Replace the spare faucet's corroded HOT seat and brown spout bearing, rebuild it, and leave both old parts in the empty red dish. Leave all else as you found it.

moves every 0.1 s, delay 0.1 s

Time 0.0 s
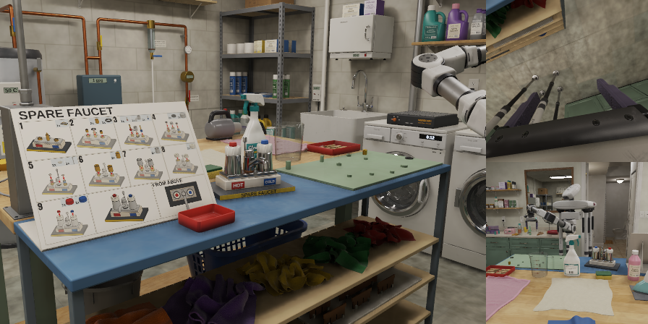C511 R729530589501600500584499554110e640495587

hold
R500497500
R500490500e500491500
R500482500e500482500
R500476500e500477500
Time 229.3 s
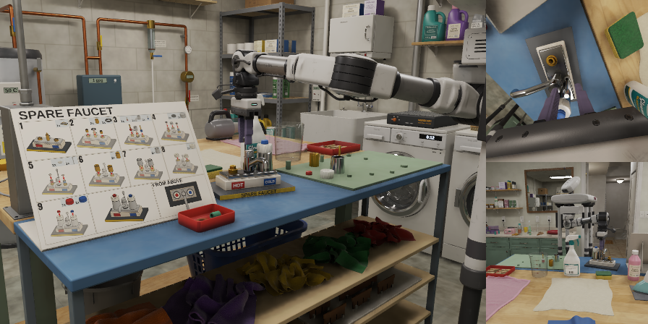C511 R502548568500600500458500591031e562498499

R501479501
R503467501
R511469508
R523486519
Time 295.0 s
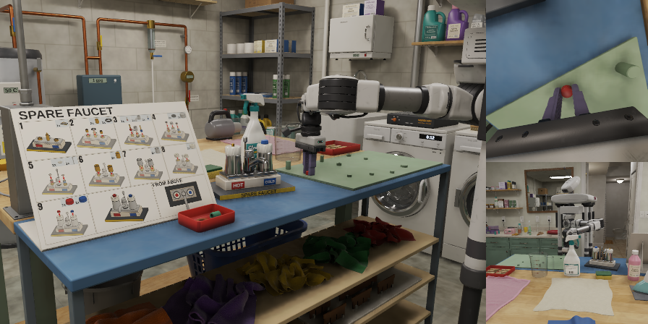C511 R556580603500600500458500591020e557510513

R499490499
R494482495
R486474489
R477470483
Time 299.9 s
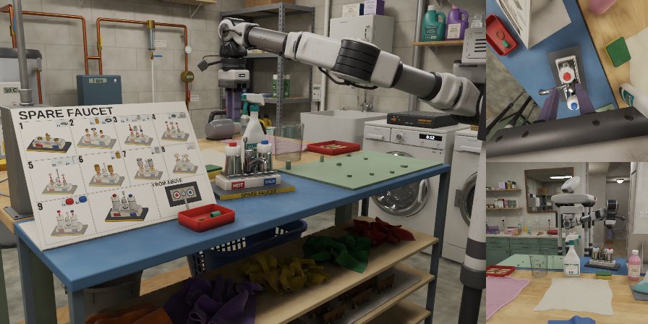C511 R494526557500600500458500591032e563489502

R500490500
hold
hold
hold
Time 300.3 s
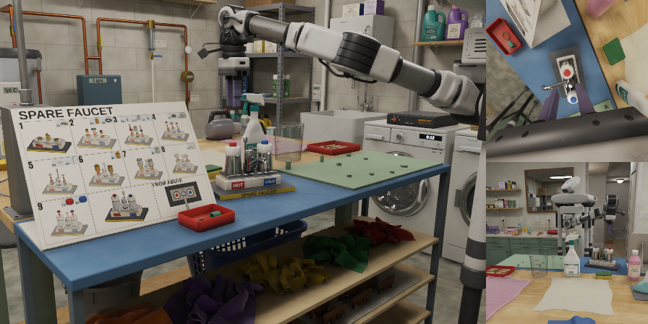C511 R494520557500600500458500591032e564486503

hold
hold
hold
hold
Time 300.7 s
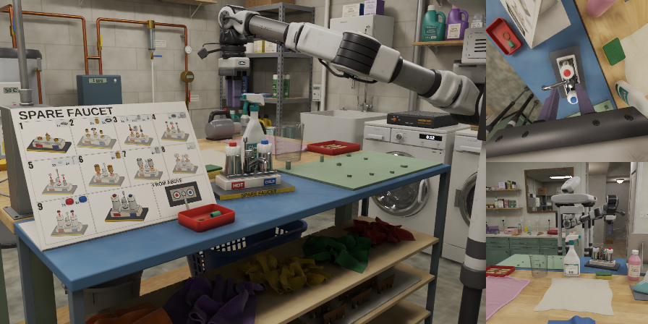C511 R494521557500600500458500591032e564486503

hold
hold
hold
hold
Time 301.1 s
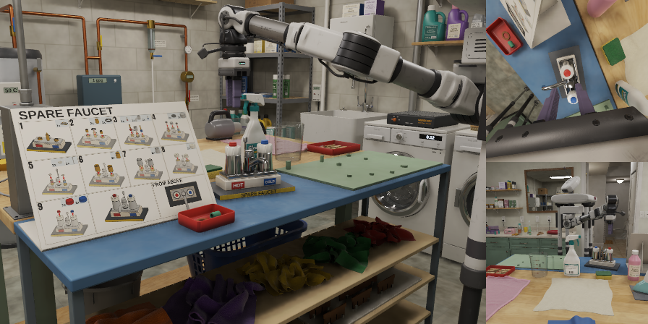C511 R494521557500600500458500591032e564486503

done
